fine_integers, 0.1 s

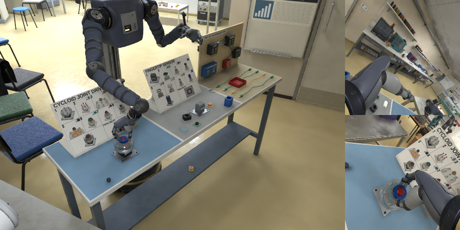R 491 -460 107, 1 0 -100, -88 -47 -1, 41, tips 14 18 124, 24 75 125, 6 75 125, -9 40 58, -21 40 53. L 461 167 465, 35 -93 -7, -94 -35 -6, 96, tips 15 12 123, 21 -106 124, 4 -106 125, -13 -107 122, -28 -104 102. Base. Camera 1333 -1154 963, -50 66 -56, 79 61 1
49106,-46006,10702,-26906,16070,-55,4150,1376,1829,12412,2380,7482,12513,646,7476,12508,-936,3964,5843,-2104,3964,5318,46082,16688,46503,15110,-11098,14678,9600,1502,1199,12309,2111,-10564,12424,396,-10618,12530,-1256,-10691,12154,-2815,-10440,10220,0,0,0

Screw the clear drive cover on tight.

48976,-45985,10597,-25448,18254,30,2662,1669,3206,12188,2287,6784,12410,645,6869,12372,-993,4025,5753,-2082,4007,5241,46086,16608,46493,15107,-11109,14677,9600,1501,1195,12310,2112,-10563,12425,395,-10616,12531,-1257,-10692,12153,-2816,-10440,10221,3,-2,-2
